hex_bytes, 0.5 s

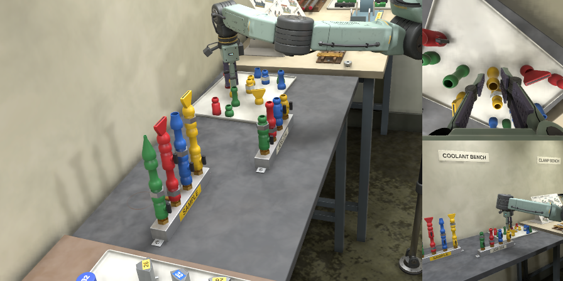R -7 683 1541, 0 100 0, -12 0 99, 32. Base. Camera 717, -6 50 86, 99 12 0

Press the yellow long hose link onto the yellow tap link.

7FF80487C7F57F581BFF2800800800
